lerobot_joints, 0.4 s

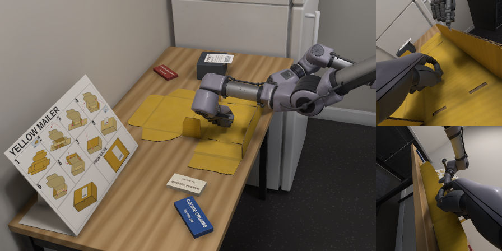R joints -7 -3 114 51 -62 -78, 475 -107 888, 53 25 -81, 33 82 47, 0, tips 33 78 95, 26 101 123, 5 40 64, -11 37 59, -27 36 55. L joints 44 -8 46 36 -86 -86, 597 64 855, 0 -9 -100, 1 100 -9, 0, tips 32 -78 95, 26 -110 121, 5 -41 64, -11 -37 59, -27 -36 55. Torso joints 592. Base. Camera 167 1328 1809, 33 -75 -57, -93 -36 -7
{"right_j1.pos": -6.6, "right_j2.pos": -2.7, "right_j3.pos": 113.6, "right_j4.pos": 50.5, "right_j5.pos": -62.0, "right_j6.pos": -77.7, "right_grip.pos": 0, "right_thumb_x.pos": 32.8, "right_thumb_y.pos": 78.1, "right_thumb_z.pos": 94.6, "right_index_x.pos": 25.6, "right_index_y.pos": 101.4, "right_index_z.pos": 123.2, "right_middle_x.pos": 5.0, "right_middle_y.pos": 40.2, "right_middle_z.pos": 63.7, "right_ring_x.pos": -11.2, "right_ring_y.pos": 37.5, "right_ring_z.pos": 58.6, "right_little_x.pos": -26.9, "right_little_y.pos": 36.3, "right_little_z.pos": 54.8, "left_j1.pos": 44.2, "left_j2.pos": -8.4, "left_j3.pos": 45.5, "left_j4.pos": 35.8, "left_j5.pos": -86.3, "left_j6.pos": -85.9, "left_grip.pos": 0, "left_thumb_x.pos": 32.5, "left_thumb_y.pos": -77.9, "left_thumb_z.pos": 94.5, "left_index_x.pos": 26.4, "left_index_y.pos": -109.6, "left_index_z.pos": 121.3, "left_middle_x.pos": 5.0, "left_middle_y.pos": -40.7, "left_middle_z.pos": 64.0, "left_ring_x.pos": -11.2, "left_ring_y.pos": -37.3, "left_ring_z.pos": 59.0, "left_little_x.pos": -26.9, "left_little_y.pos": -36.4, "left_little_z.pos": 54.7, "t1.pos": 592.1, "forward.pos": 0.0, "left.pos": 0.0, "turn_left.pos": 0.0}

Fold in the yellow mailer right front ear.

{"right_j1.pos": -5.7, "right_j2.pos": 4.5, "right_j3.pos": 114.8, "right_j4.pos": 55.0, "right_j5.pos": -69.4, "right_j6.pos": -70.1, "right_grip.pos": 0, "right_thumb_x.pos": 33.6, "right_thumb_y.pos": 78.7, "right_thumb_z.pos": 94.1, "right_index_x.pos": 26.7, "right_index_y.pos": 109.5, "right_index_z.pos": 121.1, "right_middle_x.pos": 5.0, "right_middle_y.pos": 40.5, "right_middle_z.pos": 63.9, "right_ring_x.pos": -10.7, "right_ring_y.pos": 37.5, "right_ring_z.pos": 58.9, "right_little_x.pos": -26.7, "right_little_y.pos": 35.7, "right_little_z.pos": 55.5, "left_j1.pos": 43.1, "left_j2.pos": -9.1, "left_j3.pos": 45.8, "left_j4.pos": 32.3, "left_j5.pos": -85.5, "left_j6.pos": -85.6, "left_grip.pos": 0, "left_thumb_x.pos": 33.1, "left_thumb_y.pos": -78.3, "left_thumb_z.pos": 95.1, "left_index_x.pos": 24.4, "left_index_y.pos": -89.7, "left_index_z.pos": 125.6, "left_middle_x.pos": 5.0, "left_middle_y.pos": -40.7, "left_middle_z.pos": 63.9, "left_ring_x.pos": -11.0, "left_ring_y.pos": -37.4, "left_ring_z.pos": 58.9, "left_little_x.pos": -26.7, "left_little_y.pos": -35.8, "left_little_z.pos": 55.4, "t1.pos": 591.4, "forward.pos": 0.0, "left.pos": 0.0, "turn_left.pos": 0.0}
